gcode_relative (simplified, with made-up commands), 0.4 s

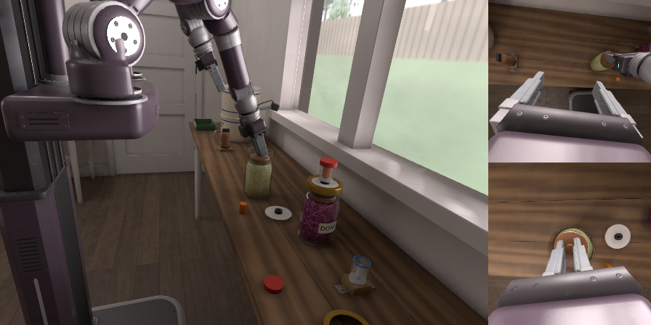R 488 76 912, 40 6 -92, 12 -99 -1, 19. L 386 275 1101, 46 -8 -89, -17 -98 0, 94. Base. Camera 123 -784 1219, 31 88 -35, 95 -31 7

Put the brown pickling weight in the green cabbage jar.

T1 G91 G1 X-0.3 Y-0.1 Z-5.5 A0.0 B0.0 C0.0 S0.0
